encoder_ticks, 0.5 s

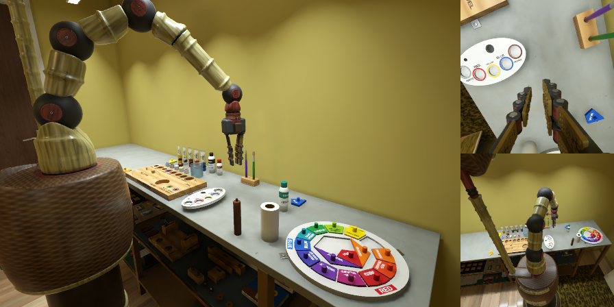R joints 15 20 35 81 -1 44 84, 608 -143 177, 0 -2 -100, 99 -14 1, 19. Torso joints 334. Base. Camera 67 -910 446, 54 80 -25, 82 -57 -3
2215,2272,2452,2968,2038,2546,3003,19,334,0,0,2048

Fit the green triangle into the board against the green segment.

2056,2272,2449,2968,2038,2546,2912,19,334,0,0,2048
